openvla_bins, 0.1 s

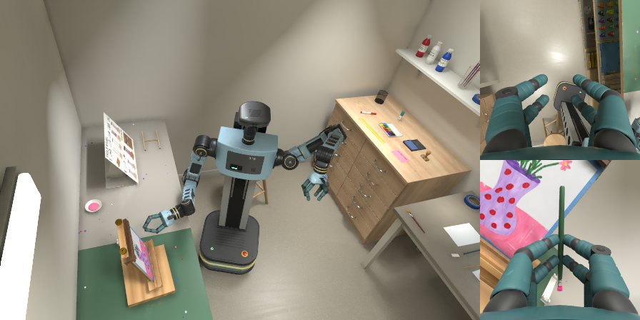R -451 329 1542, -83 40 -39, -42 -91 -3, 1, tips 19 -7 131, 19 10 131, -19 9 130, -19 -8 130. L 342 169 1504, -15 88 45, -97 -4 -25, 36, tips 19 26 131, 19 -26 131, -19 -26 131, -19 26 131. Base. Camera 1589, 12 -70 -70

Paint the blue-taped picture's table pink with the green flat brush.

145 139 119 136 112 129 0 128 128 128 128 128 128 128 128 128 128 128 128 128 128 128 128 128 128 83 128 128 128 128 128 128 128 128 128 128 128 128 128 128 128
